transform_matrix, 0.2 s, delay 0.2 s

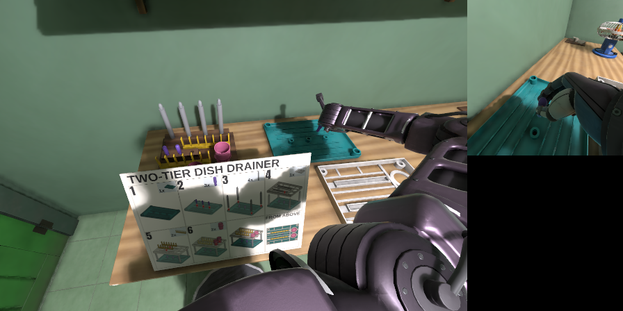R 441 -588 110, 56 -12 -82, -22 -97 0, 8, tips 12 28 104, 20 48 105, 5 50 105, -9 36 47, -18 35 43. Base. Camera 118 -36 568, 56 -27 -78, -43 -90 0
matrix: 0.798 -0.224 0.559 0.441 -0.186 -0.975 -0.124 -0.588 0.573 -0.005 -0.820 0.110; gripper: 0.008; thumb: 0.012 0.028 0.104; index: 0.020 0.048 0.105; middle: 0.005 0.050 0.105; ring: -0.009 0.036 0.047; little: -0.018 0.035 0.043
base: 0.000 0.000 0.000

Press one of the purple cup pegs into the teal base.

matrix: 0.788 -0.262 0.558 0.425 -0.215 -0.965 -0.150 -0.637 0.578 -0.002 -0.816 0.081; gripper: 0.000; thumb: 0.014 0.046 0.097; index: 0.018 0.038 0.101; middle: 0.005 0.043 0.101; ring: -0.009 0.035 0.048; little: -0.018 0.034 0.044
